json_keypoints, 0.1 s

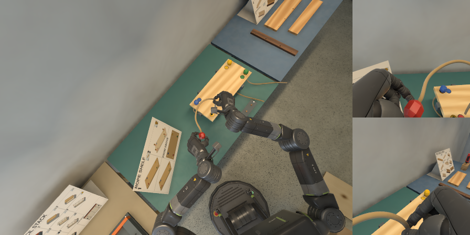R 691 -108 1237, 49 24 -83, 67 -71 19, 0, tips 14 38 126, 16 54 126, 7 45 63, -10 43 56, -22 42 51. L 554 52 1268, 34 -55 -77, -85 -52 0, 15, tips 15 -27 124, 15 -69 125, 6 -45 63, -10 -43 56, -22 -41 51. Base. Camera 380 152 2162, 34 -4 -94, -47 -87 -13
{"right": {"points": [631.6, -137.6, 1337.6, 684.1, -101.3, 1235.5, 697.6, -115.6, 1239.3], "thumb": [14.2, 38.1, 125.8], "index": [16.1, 54.0, 126.3], "middle": [6.5, 45.1, 62.5], "ring": [-10.2, 43.4, 55.7], "little": [-21.9, 41.9, 50.9]}, "left": {"points": [513.1, 117.6, 1359.9, 538.5, 42.7, 1268.0, 568.5, 61.2, 1268.0], "thumb": [15.1, -26.8, 124.4], "index": [14.8, -69.4, 125.0], "middle": [6.1, -44.8, 62.8], "ring": [-10.3, -42.8, 55.7], "little": [-21.8, -41.4, 51.0]}, "base": [0.0, 0.0, 0.000]}

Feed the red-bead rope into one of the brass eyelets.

{"right": {"points": [631.6, -137.6, 1337.7, 684.1, -101.3, 1235.6, 697.6, -115.6, 1239.4], "thumb": [18.0, 69.9, 112.1], "index": [22.0, 25.3, 112.9], "middle": [6.5, 44.4, 63.1], "ring": [-10.3, 43.7, 55.5], "little": [-21.5, 41.7, 51.4]}, "left": {"points": [513.1, 117.6, 1359.8, 545.0, 46.5, 1267.9, 562.2, 57.2, 1267.9], "thumb": [16.8, -51.3, 116.5], "index": [18.7, -44.5, 117.1], "middle": [6.1, -44.3, 63.5], "ring": [-10.6, -42.3, 55.9], "little": [-21.4, -41.3, 51.1]}, "base": [0.2, -0.1, 0.000]}
